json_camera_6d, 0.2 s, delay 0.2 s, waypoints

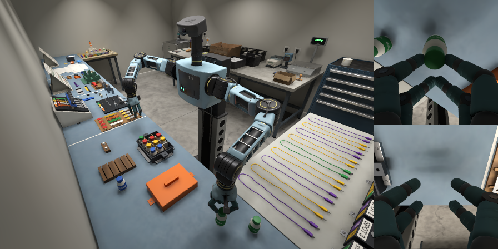R -358 -77 1206, 3 82 57, -62 -43 65, 41, tips 19 -29 131, 19 29 131, -19 28 131, -19 -28 131. L 132 307 647, 3 82 57, -99 -5 11, 23, tips 19 18 131, 19 -21 131, -19 -5 130, -19 6 130. Base. Camera 768, -3 -82 -57
{"right": {"position": [-0.358, -0.077, 1.206], "rotation": [-0.783, 0.377, -0.494, -0.621, -0.435, 0.653], "gripper": 0.041, "thumb": [0.019, -0.029, 0.131], "index": [0.019, 0.029, 0.131], "middle": [-0.019, 0.028, 0.131], "ring": [-0.019, -0.028, 0.131]}, "left": {"position": [0.132, 0.307, 0.647], "rotation": [-0.117, 0.570, -0.813, -0.993, -0.045, 0.111], "gripper": 0.023, "thumb": [0.019, 0.018, 0.131], "index": [0.019, -0.021, 0.131], "middle": [-0.019, -0.005, 0.130], "ring": [-0.019, 0.006, 0.130]}, "base": [0.000, 0.000, 0.000]}

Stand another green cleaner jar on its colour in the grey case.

{"right": {"position": [-0.359, -0.078, 1.206], "rotation": [-0.783, 0.377, -0.494, -0.621, -0.433, 0.654], "gripper": 0.041, "thumb": [0.019, -0.029, 0.131], "index": [0.019, 0.028, 0.131], "middle": [-0.019, 0.028, 0.131], "ring": [-0.019, -0.028, 0.131]}, "left": {"position": [0.074, 0.226, 0.689], "rotation": [-0.109, 0.573, -0.812, -0.994, -0.037, 0.107], "gripper": 0.008, "thumb": [0.019, 0.008, 0.127], "index": [0.019, -0.004, 0.125], "middle": [-0.019, 0.008, 0.123], "ring": [-0.019, -0.008, 0.123]}, "base": [0.001, 0.000, 0.000]}
